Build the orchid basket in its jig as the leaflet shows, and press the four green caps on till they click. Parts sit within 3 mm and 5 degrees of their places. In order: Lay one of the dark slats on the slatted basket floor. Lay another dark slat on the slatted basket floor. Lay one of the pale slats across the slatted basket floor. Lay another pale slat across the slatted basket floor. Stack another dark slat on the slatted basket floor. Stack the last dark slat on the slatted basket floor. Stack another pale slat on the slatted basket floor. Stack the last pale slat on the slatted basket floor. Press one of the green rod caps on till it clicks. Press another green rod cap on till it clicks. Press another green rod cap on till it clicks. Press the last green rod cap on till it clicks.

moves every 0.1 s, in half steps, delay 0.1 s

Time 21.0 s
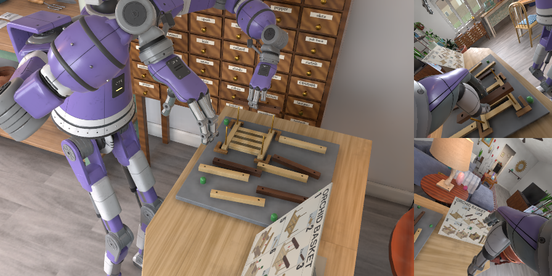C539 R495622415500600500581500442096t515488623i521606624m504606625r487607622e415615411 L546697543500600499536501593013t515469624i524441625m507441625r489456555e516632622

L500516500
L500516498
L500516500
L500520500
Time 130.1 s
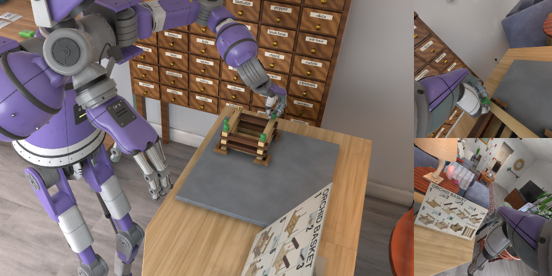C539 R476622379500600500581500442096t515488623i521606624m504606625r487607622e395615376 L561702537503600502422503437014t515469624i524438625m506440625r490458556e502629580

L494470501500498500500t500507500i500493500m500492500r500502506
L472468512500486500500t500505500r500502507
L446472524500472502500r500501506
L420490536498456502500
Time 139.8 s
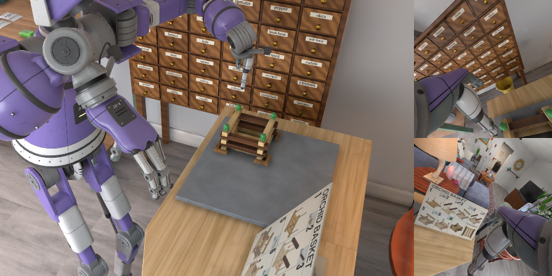C539 R476622379500600500581500442096t515488623i521606624m504606625r487607622e394614376 L537678557499600502481502402096t515510624i523396625m506396625r490460566e490625592

L500500500
hold
hold
hold
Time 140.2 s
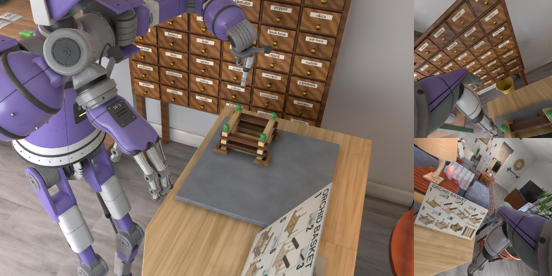C539 R476622379500600500581500442096t515488623i521606624m504606625r487607622e395614376 L537678557499600502481502402096t515510623i523396625m506396625r490460566e490625592

hold
hold
hold
hold
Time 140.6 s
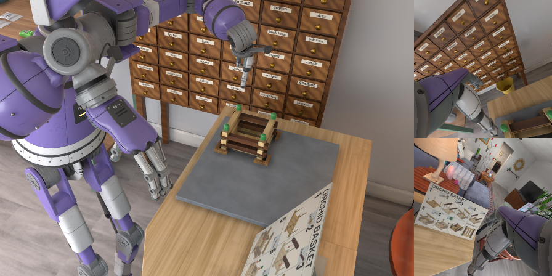C539 R476622379500600500581500442096t515488623i521606624m504606625r487607622e394614376 L537678557499600502481502402096t515510623i523396625m506396625r490460566e490625592

hold
hold
hold
hold
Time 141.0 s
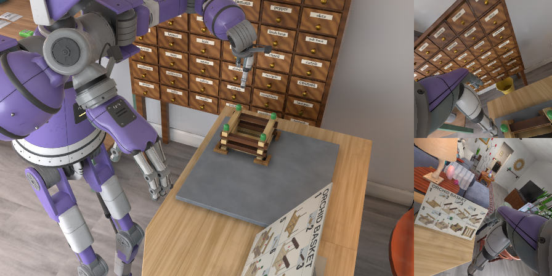C539 R476622379500600500581500442096t515488623i521606624m504606625r487607622e394614376 L537678557499600502481502402096t515510623i523396625m506396625r490460566e490625592

done
